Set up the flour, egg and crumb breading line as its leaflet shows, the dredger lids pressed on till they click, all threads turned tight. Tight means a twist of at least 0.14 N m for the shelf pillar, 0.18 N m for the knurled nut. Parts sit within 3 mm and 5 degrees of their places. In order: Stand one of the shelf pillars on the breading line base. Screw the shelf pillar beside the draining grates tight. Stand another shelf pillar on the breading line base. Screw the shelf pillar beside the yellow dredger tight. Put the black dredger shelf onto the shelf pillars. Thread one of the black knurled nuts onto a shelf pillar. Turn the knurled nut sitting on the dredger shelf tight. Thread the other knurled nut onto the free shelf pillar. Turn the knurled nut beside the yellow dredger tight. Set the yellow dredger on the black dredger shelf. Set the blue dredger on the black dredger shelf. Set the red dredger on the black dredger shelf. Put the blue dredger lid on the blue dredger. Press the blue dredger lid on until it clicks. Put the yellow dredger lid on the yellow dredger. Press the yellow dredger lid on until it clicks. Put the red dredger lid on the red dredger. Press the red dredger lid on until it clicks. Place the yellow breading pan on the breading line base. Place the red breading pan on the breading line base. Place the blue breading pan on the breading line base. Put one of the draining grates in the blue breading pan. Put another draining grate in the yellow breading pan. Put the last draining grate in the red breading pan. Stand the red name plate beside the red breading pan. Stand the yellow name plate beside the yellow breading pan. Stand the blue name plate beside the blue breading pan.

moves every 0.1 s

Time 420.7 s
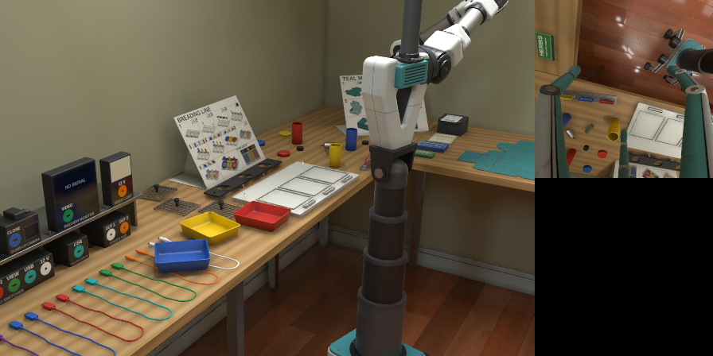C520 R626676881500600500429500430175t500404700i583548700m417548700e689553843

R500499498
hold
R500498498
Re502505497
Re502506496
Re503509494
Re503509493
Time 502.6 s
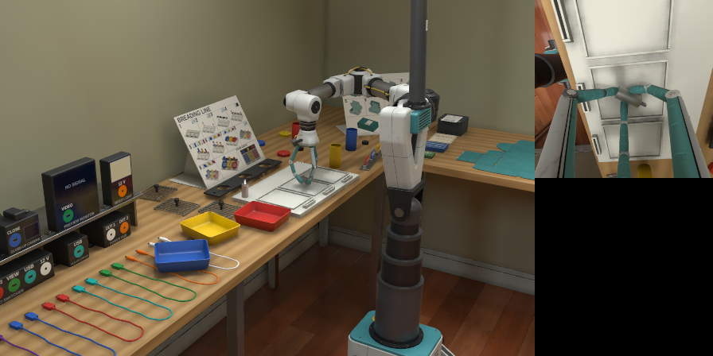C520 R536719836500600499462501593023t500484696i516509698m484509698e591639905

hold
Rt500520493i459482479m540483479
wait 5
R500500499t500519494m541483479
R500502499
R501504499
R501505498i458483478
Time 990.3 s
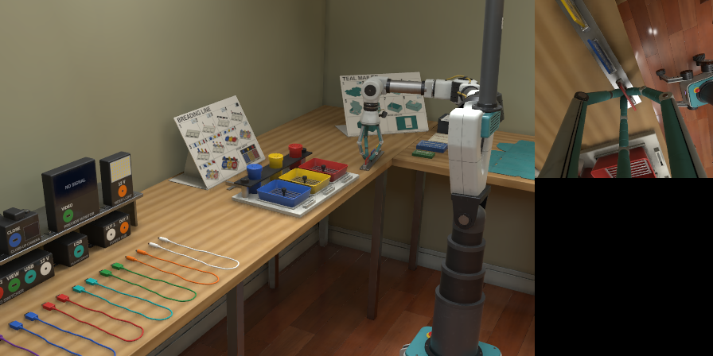C520 R603720909500600500511500401005t500494700i509506700m492505700e690645888

Rt500506497i489493496m510494497
Rt500509495i484490493m514492494
Rt500510495i484490493m513493494
hold
hold
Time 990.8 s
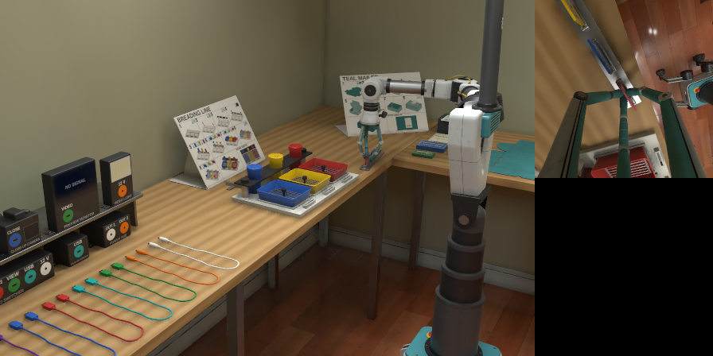C520 R603720909500600500511500401000t500495699i508505700m495502699e690645888

R500486498
R500473494
R499466478499501500500
R499469459499502499500
R497480440498503498500e499494500
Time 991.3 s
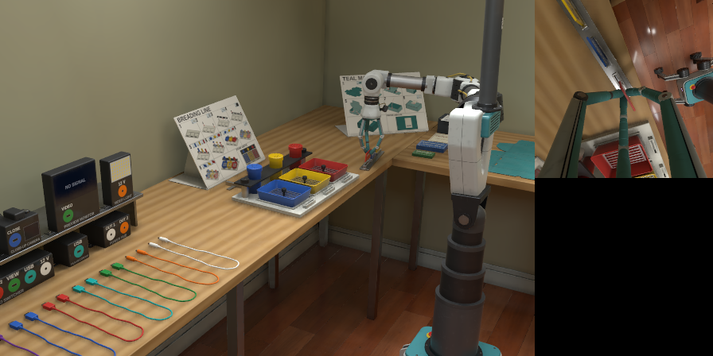C520 R603711904500600500510500400000t500495698i508505699m495502699e691642888

R495490429498503497500
R488498424497504497500
R479502425497505497500
R465503432497505497500
R454502440497505497500
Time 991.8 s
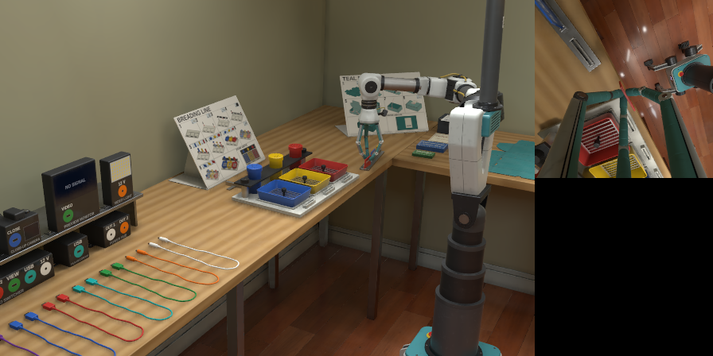C520 R597710874504600497504497400000t500495698i508505699m495502699e682643888

R448502451497505497500e437506495
R448502462497504497500e440504493
R456501474498504498500
R468500482
R482499490
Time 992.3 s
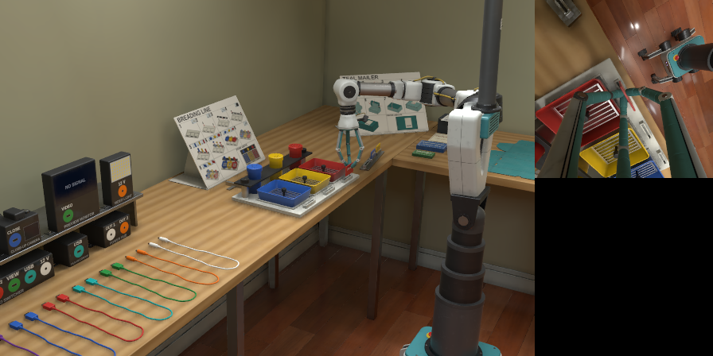C520 R579711859508599493498493400000t500495698i508505699m495502699e658645885

hold
hold
hold
hold
hold
hold
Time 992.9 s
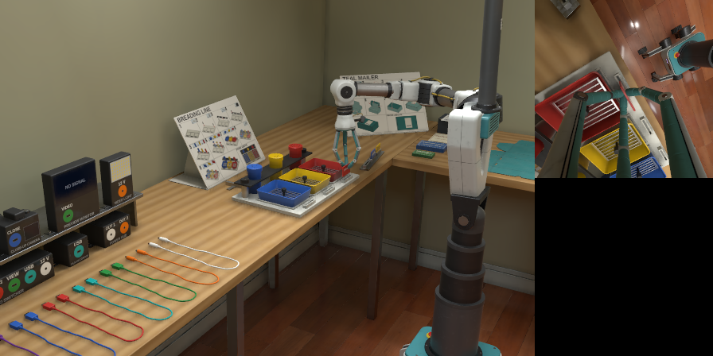C520 R576711858507599493497493400000t500495698i508505699m495502699e656645885

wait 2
R500500498502500498500
R500502496506499496500
R499504495509498494500
R499505496
R500505497
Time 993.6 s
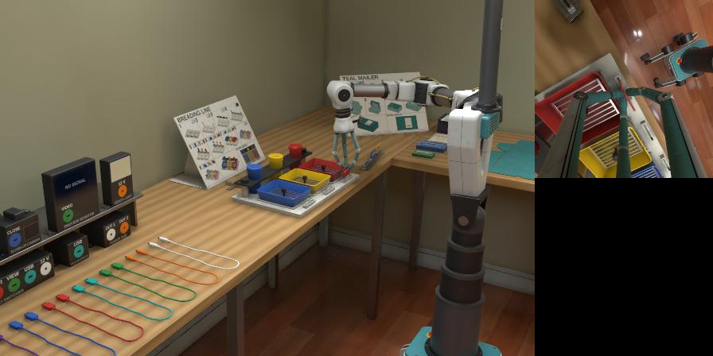C520 R576712857512599499499499400000t500495698i508505699m495502699e652644883

R501504499
R501504499
R500503498
R499503498
R499502496
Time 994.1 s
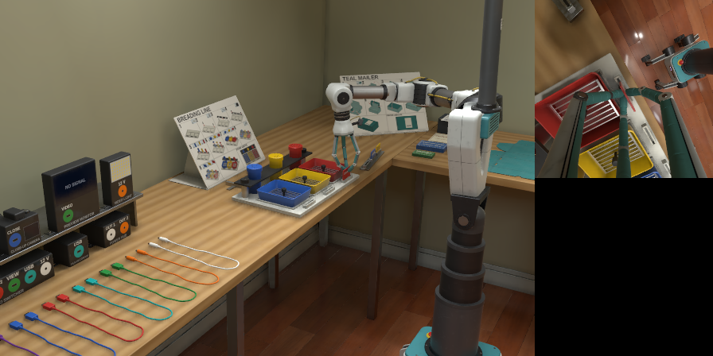C520 R576715857513599501499501400000t500495698i508505699m495502698e651645883

R499501496
R499502496
R500503498
R501504500498500501500
R502505501497500503500
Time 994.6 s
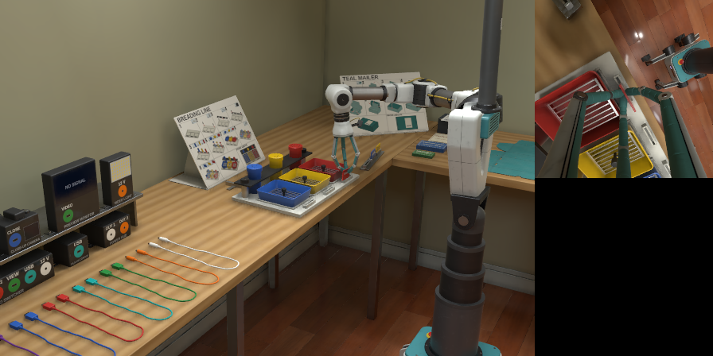C520 R576716857513599501499501400000t500494698i508504699m496501698e651646883

R500498498501500500500
hold
hold
hold
hold
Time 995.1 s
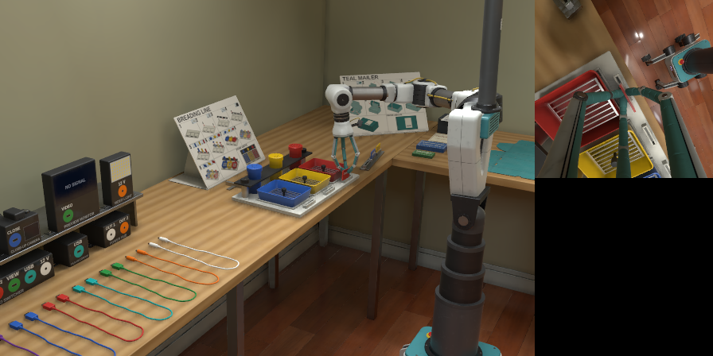C520 R575716856513599501499502400000t500494698i508504699m495501698e651646883

hold
R501493499
R501488499
R501487499
hold
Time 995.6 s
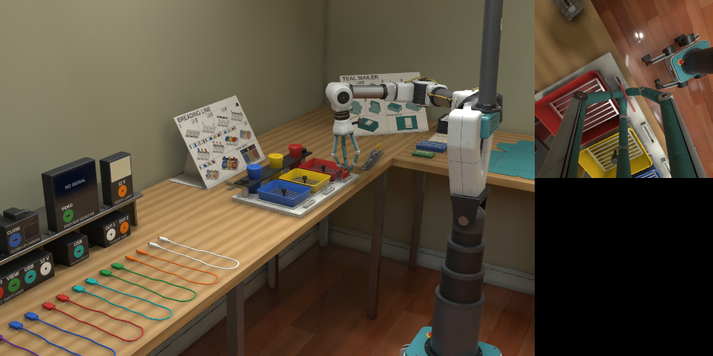C520 R576713857513599501499502400000t500494698i508505699m495501698e651645883

hold
hold
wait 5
R501499499
R502499501500499501500
R502499503
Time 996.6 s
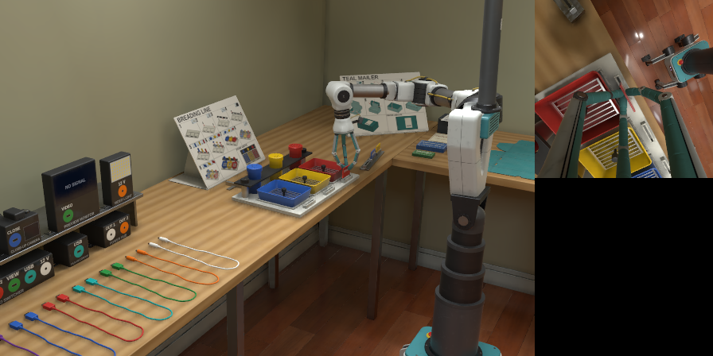C520 R576713857512599501499501400000t500494698i508505699m495501698e651644883

R502501503501498501500
R501502501
R501504499
R500504498500500500500
R500504498
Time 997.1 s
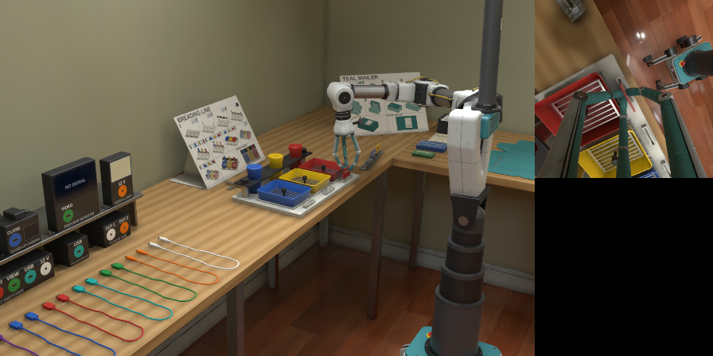C520 R576714858512599502501502400000t500494698i508505699m495501698e652645884

R500503498
R499502497
R499501496
R499501496
R500502497500500501500
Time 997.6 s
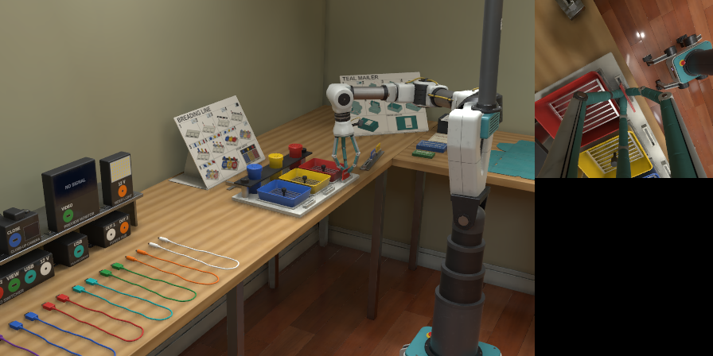C520 R576715857512599502501502400000t500494698i508505699m495501698e652646883

R501503499498500502500
R502504501497500503500
R503505503495500503500
R503505503495500503500
hold
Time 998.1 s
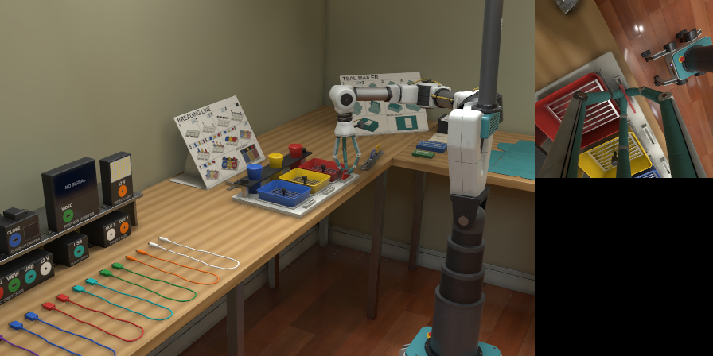C520 R576717858508600496501496400000t500495698i508505699m495502698e655647884

R500499498501500499500
R499499497503500498500
hold
R500499498
hold
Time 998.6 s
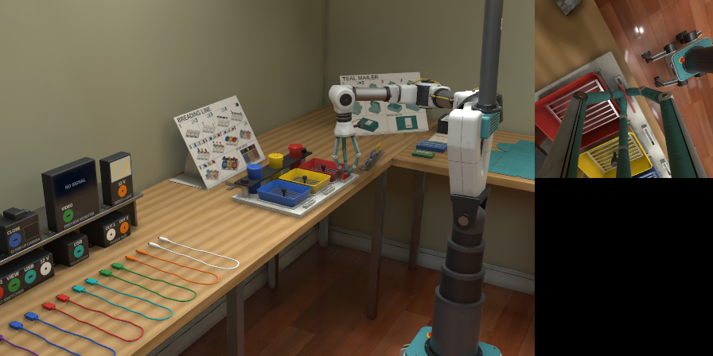C520 R576717858509600498501498400000t500495698i508505699m495501698e654647884

hold
R500494498
R500490498
R500486498
R500487498
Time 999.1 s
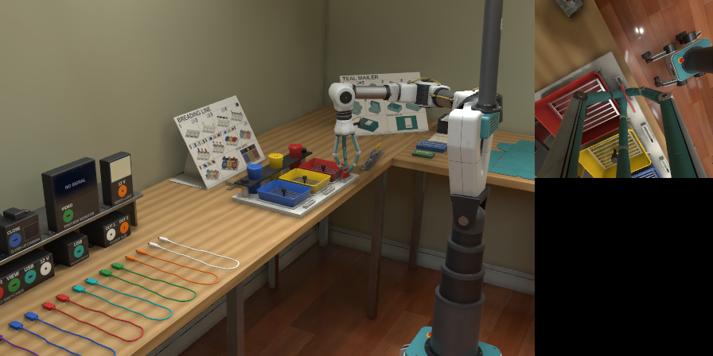C520 R576714857509600499501498400000t500495698i508505699m495501698e654646884

hold
R500495498
hold
hold
R501498499
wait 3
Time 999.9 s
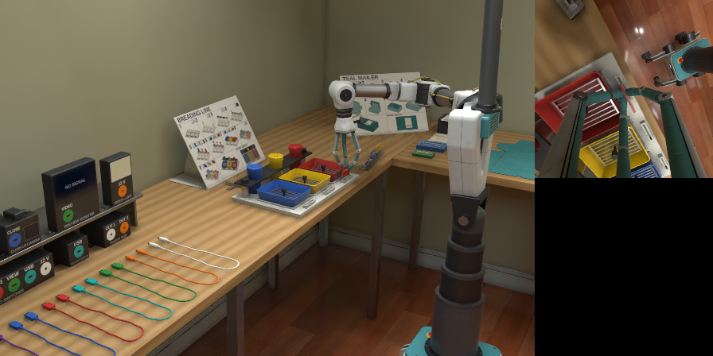C520 R576713857509600498501498400000t500495698i508505699m495501698e654645884

hold
R503499502500499502500
R505499504499498504500
R505499504
R503498502
hold
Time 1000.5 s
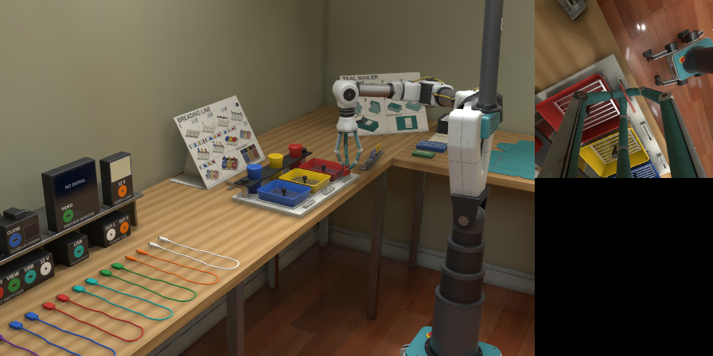C520 R577713859506600498503497400000t500495698i508505699m495501698e658645885

hold
hold
hold
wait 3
R500499498503500499500
R500499497508499498500
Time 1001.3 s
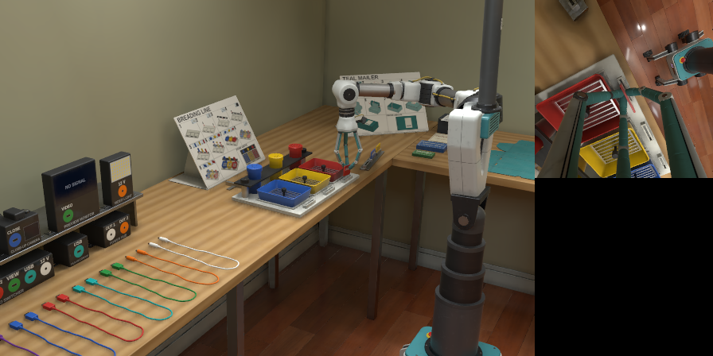C520 R577713859506600499502499400000t500495698i508505699m495501698e658645885

R499500496510499497500
R499502496508499497500
R500503498
R501504499
R501504499
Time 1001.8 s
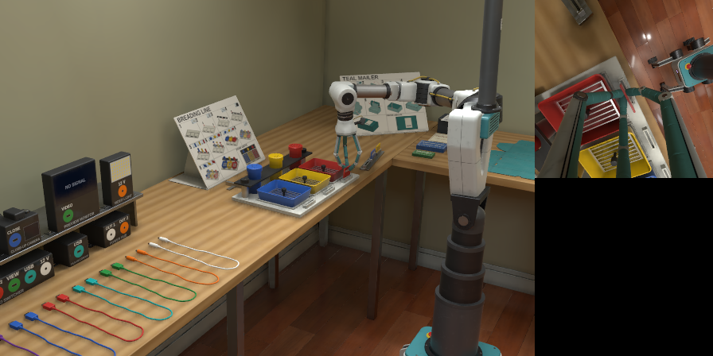C520 R577714859509599507504507400000t500495698i508505699m495501698e653645884

R500504498
R499503497
R498501496
R499501497
R499502497
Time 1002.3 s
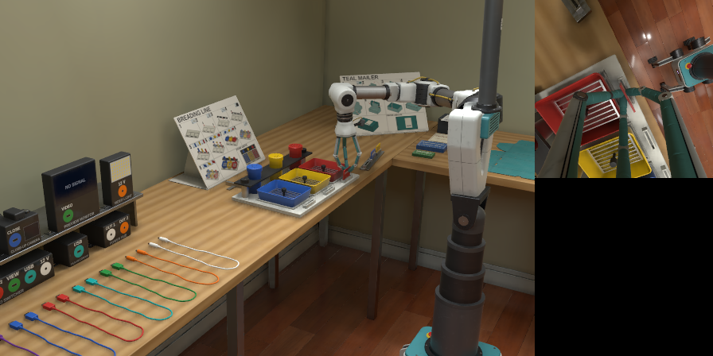C520 R576715858509599507504507400000t500495698i508505699m495501698e653645884

R500504499499500501500
R500499498500500500500
hold
hold
hold
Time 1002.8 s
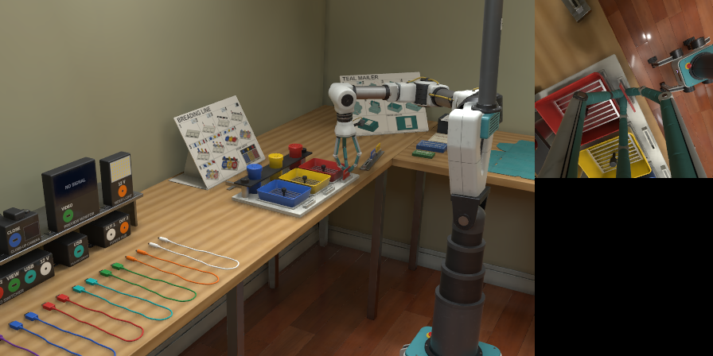C520 R576715858509599507504507400000t500495698i508504699m495501698e653645884

hold
hold
R500495498
R500491498
R500491498
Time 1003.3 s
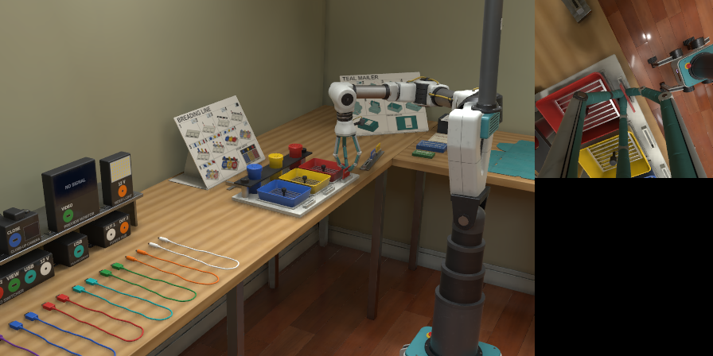C520 R576714858509599507504507400000t500495698i508505699m495501698e653645884

hold
hold
hold
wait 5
R500499499502501498500
R500498500505502493500
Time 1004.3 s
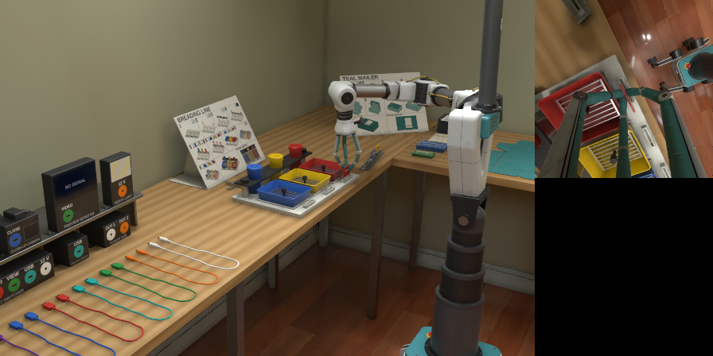C520 R576713858510599508504507400000t500495698i508505699m495501698e652644884

R500498501507503490500e478490493
R499500501
R500502500e492490497
R501503500e499495500
R501503499
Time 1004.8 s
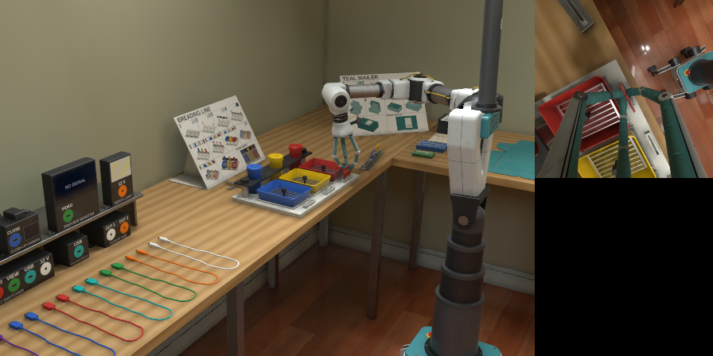C520 R577714859519597513502513401000t500495698i508505699m495501698e646641882

R500504499
R500503498
R500502497
R499501496
R499502496
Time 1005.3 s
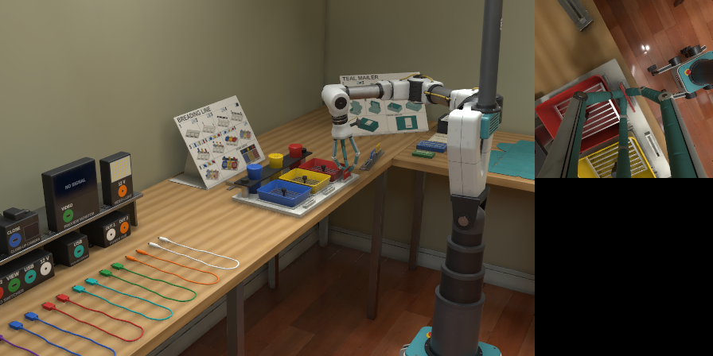C520 R576715859519597513502513401000t500495698i508505699m495501698e646641882

R499503497
R501504499498500501500
R501504501497500502500
R502504502495500504500
R503503502495500504500
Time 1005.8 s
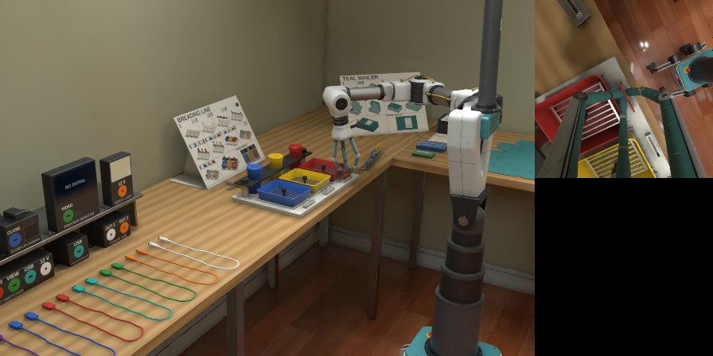C520 R576717859517598510502510401000t500495698i508505699m495501698e648643882

R502502501
hold
hold
hold
Rt500506498i490494496m508496497
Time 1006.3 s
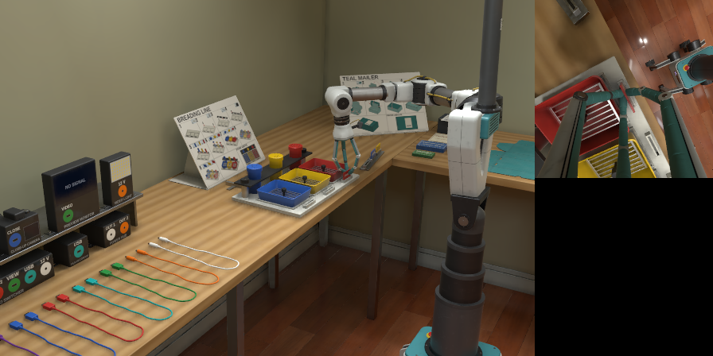C520 R577718859515599507501507400000t500495698i508505699m495501698e650643883

Rt500501499i498499499m502499499
Rt500499500i501500500m499500500
R501499499t500499500i501501500m499501500
Rt500498500i501501500m498501500
Rt500498500i502501500m498501500
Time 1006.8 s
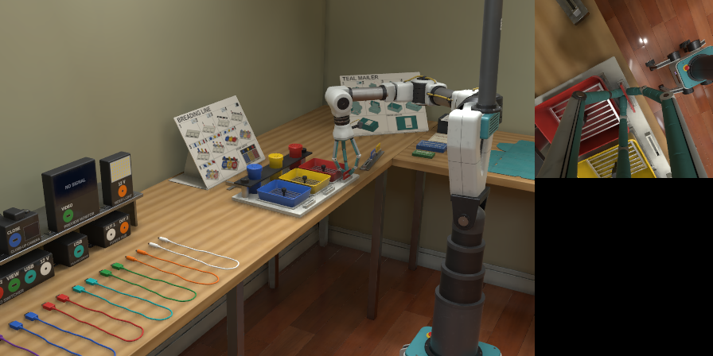C520 R577718859515599507501507400006t500492698i510506700m493502699e650643883

Rt500493500i505503500m493504500
Rt500493501i504502500m493505501
Rt500494501
Rm497503501
hold
Rt500499500m498502500
Rm498501500
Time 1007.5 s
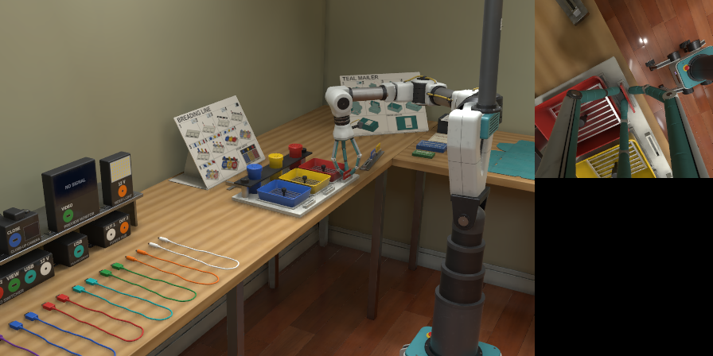C520 R577718859515599507501507400020t500484699i514509700m486509699e650643883

Rm498501500
hold
hold
hold
Rm498499501
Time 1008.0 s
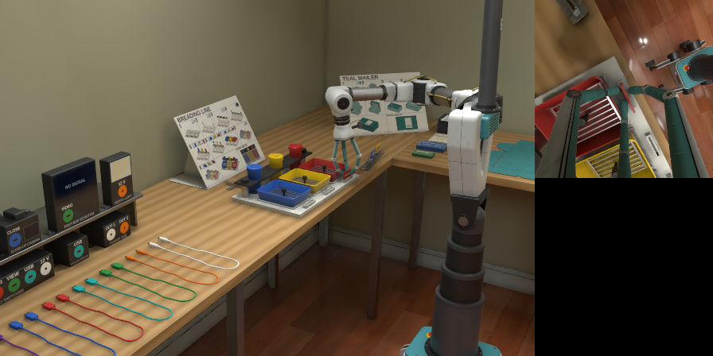C520 R577718859515599507501507400021t500483699i514509700m485510699e650643883

hold
R500495499
R500481499
R503469506m499499500
R513464523499500501500m501499500
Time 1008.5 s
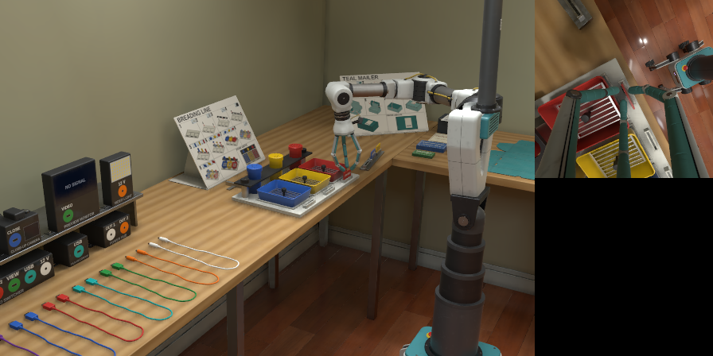C520 R577712860514599507501507400022t500483699i514509700m484508700e651642883

R524470543499499502500m501500499
R533482561498498503500
R537493571498497503500
R539500575498497503500
R539502576499497503500
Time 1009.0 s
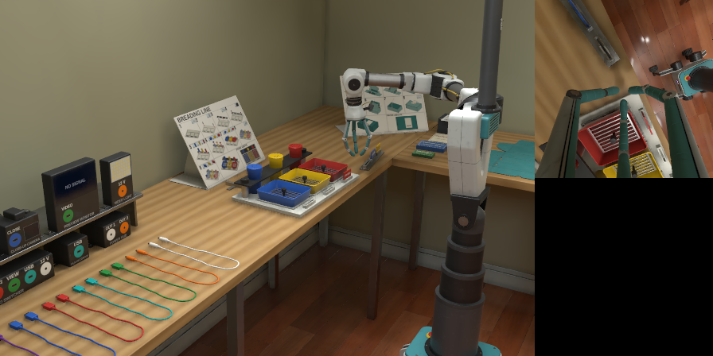C520 R590707887510599504504504400021t500483699i514509700m485508699e670639888

R540502576499498504500e547498503
R539501576499498504500
R540501576499498504500
R539501575499497504500
R540502575499497504500
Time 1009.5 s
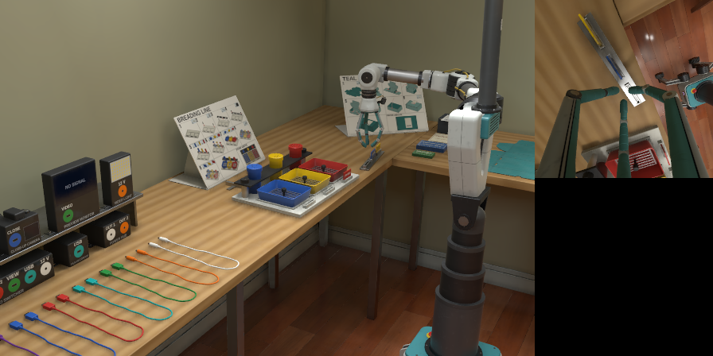C520 R604708916505600502507501400021t500483699i514509700m485508699e686639889

R539502574499497504500
R537501570
R532501562500498503500
R525500548
R518500532501498502500
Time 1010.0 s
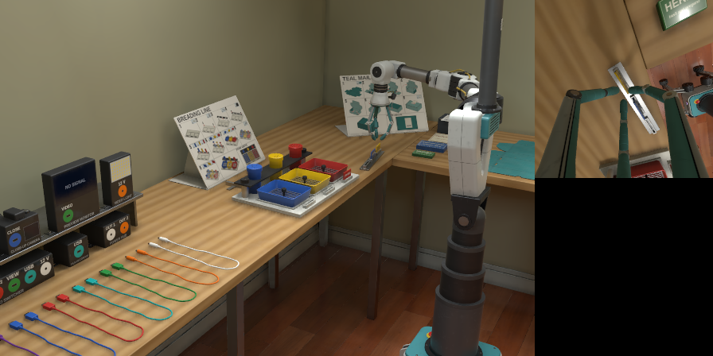C520 R619709946500600499510499401021t500483699i514508700m485508699e688639888

R510499517501499501500
hold
hold
hold
hold
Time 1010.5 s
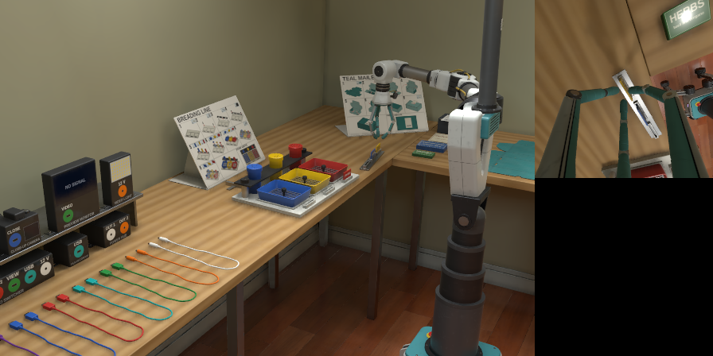C520 R621710950499600500511500401021t500483699i514509700m485508699e688639888

hold
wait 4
R498509494
R497520491
R497528491500500499500
R499527494
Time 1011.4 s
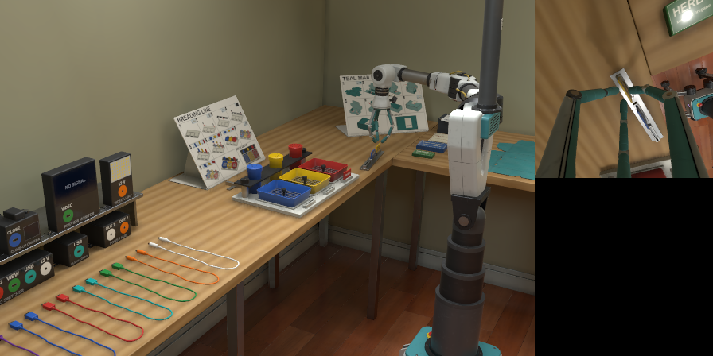C520 R620715948500600500511500401021t500483699i514509700m485508699e688641888

R499518496
hold
hold
Rt500502500i497498500m502499500
Rt500505500i495497500m504498500
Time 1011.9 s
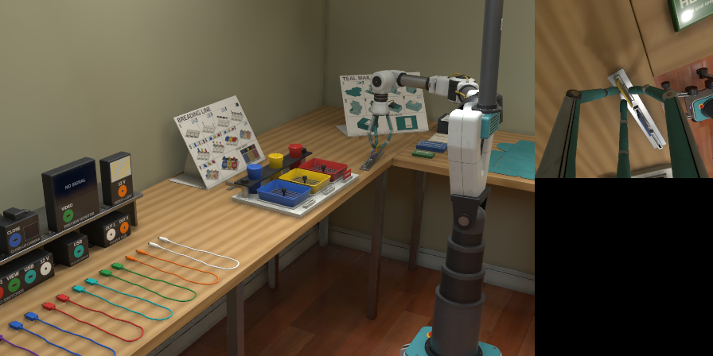C520 R620720947500600500511500401020t500484699i514508700m485508699e688643888

hold
Rt500505500i495497500m504498500
Rt500505500i495497500m504498500
Ri495497500
Rt500499500i500500499m504498500
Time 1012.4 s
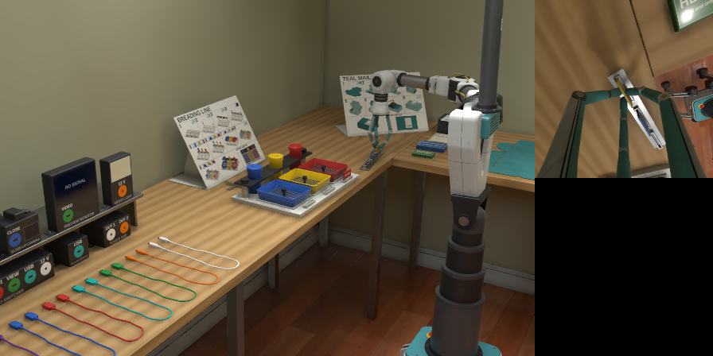C520 R620720947500600500511500401007t500490700i508505700m491505699e688643888

Rm504498500
Rm505498500
Rt500503499i496498499m502499499
Rt500507498i490494497m507496497
Rt500511496i485492494m511494494
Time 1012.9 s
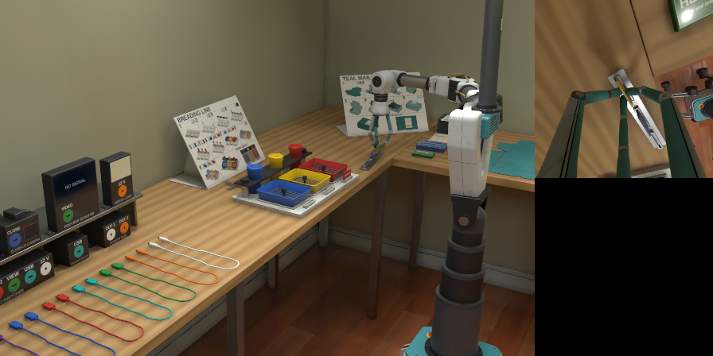C520 R620720947500600500511500401004t500491699i508505700m493503699e688643888

Rt500510496i485491493m513494494
Ri485491494
Ri485490494m511496496
Ri486491494
hold
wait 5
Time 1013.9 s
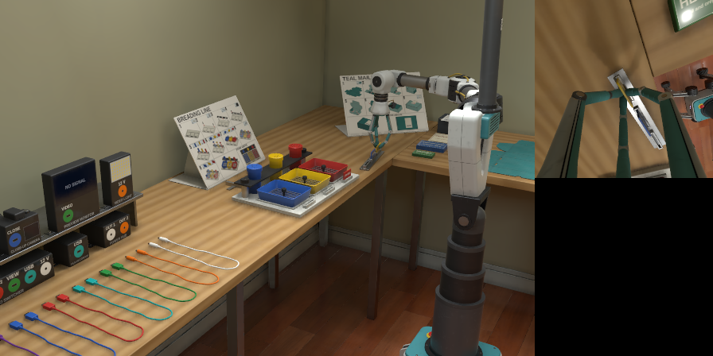C520 R620720947500600500511500401001t500493698i507505699m495501698e688643888

R500483498
R499468496i486490494m512497496e498488500
R495451490
R490445479
R481452462500501499500
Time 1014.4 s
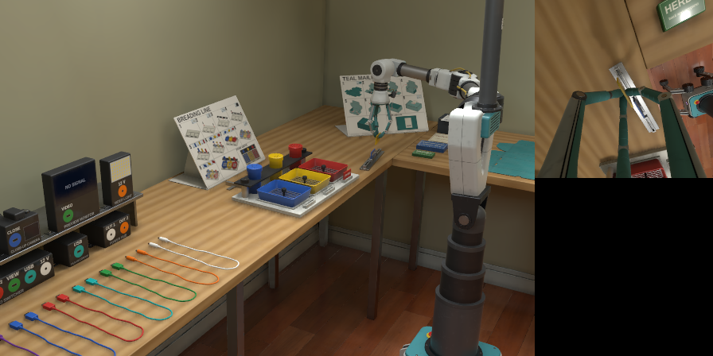C520 R618705944500600500511500401001t500493698i508504700m495501698e688638888

R473464447499502499500
R466479435
R463489429498502499500t500508498i485490493m512498496
R462496426498502498500
R461498426498503498500e480500501
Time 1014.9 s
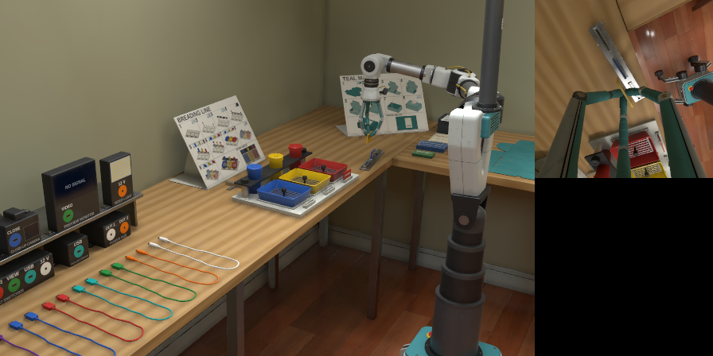C520 R603698917502600499508499400001t500494698i508505700m495502698e687636889

R461499425498503498500
R461499426498503499500
R461498425498502499500
R461499426498502499500
R461499426498502499500
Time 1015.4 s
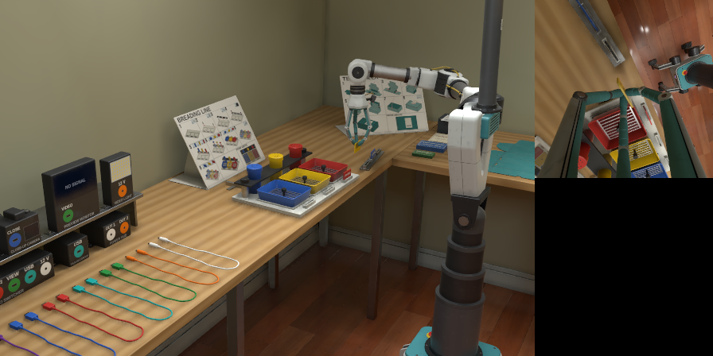C520 R587698886504600497504497400001t500494698i508505700m495502699e674637888

R461499426498503499500
R462499426498502499500e453500492
R462499426498502499500
R461499426498502499500i485489493m512499496
R461498426498503499500
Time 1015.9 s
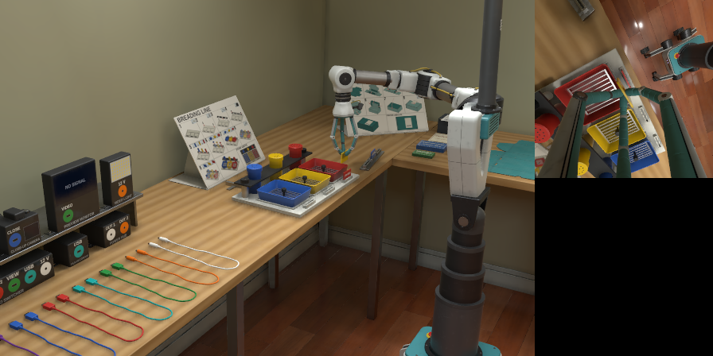C520 R571698855506600495501495400001t500494698i508505700m495502699e654637884

R461499425499503498500
R463501427
R467513435499502499500
R474526448
R484534467
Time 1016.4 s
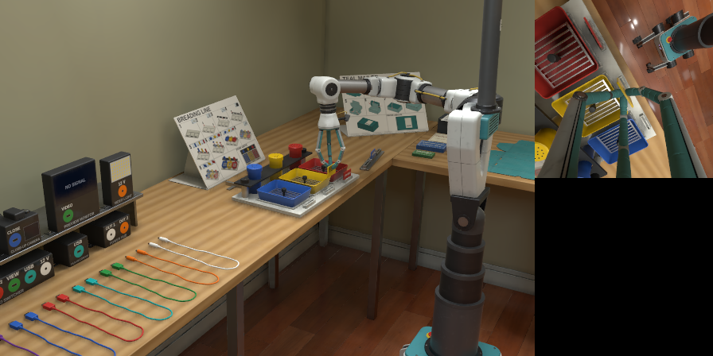C520 R557704828508599493498494400001t500494698i508505700m495502699e631639874

R492532484
R498521495
hold
R501502499
hold
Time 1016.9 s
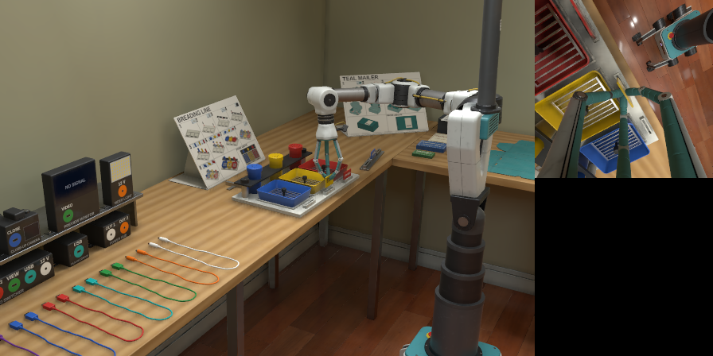C520 R556711826507599493498493400001t500494698i508505700m495502699e629643873

hold
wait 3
Rt500507497i484489492m512500496
hold
hold
R500500498502501499500t500508497i485491494m511494495
